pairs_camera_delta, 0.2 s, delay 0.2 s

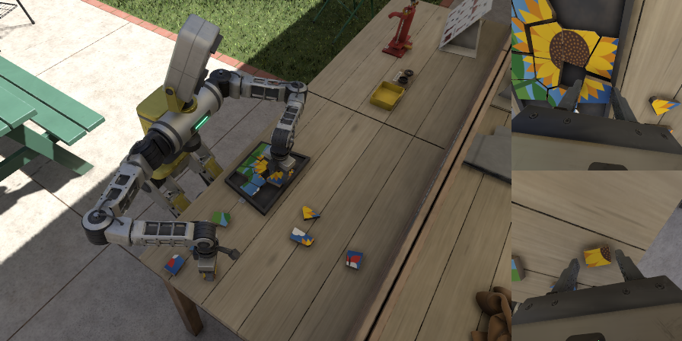R -141 310 1201, 0 63 77, -4 77 -63, 66. L 86 22 1423, 1 63 77, 73 52 -43, 53. Base. Camera 1173, 0 -63 -78

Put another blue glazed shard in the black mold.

R: position x=+0 y=+11 z=+14 rotation rx=+0.1 ry=+0.0 rz=+0.0 | L: position x=+1 y=+9 z=+14 rotation rx=+0.0 ry=+0.3 rz=+0.4 grip=-8 | base forward=+0 left=+0 turn_left=+0.0
